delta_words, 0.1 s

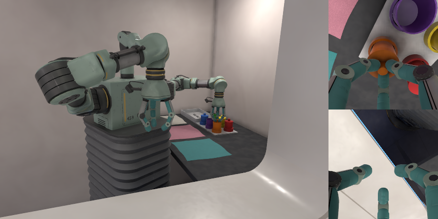R -27 227 702, 0 100 0, 74 0 67, 39, tips 0 -28 146, 24 14 146, -24 14 146. L 351 422 1436, 0 100 0, 21 0 98, 10, tips 0 13 146, 12 -7 146, -12 -6 146. Base. Camera 1396, 0 24 97, 100 -1 0

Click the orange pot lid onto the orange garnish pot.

R right 0t500500500i500500500m500500500 L down 2 close 10t500488494i483510490m515509491 B500500500
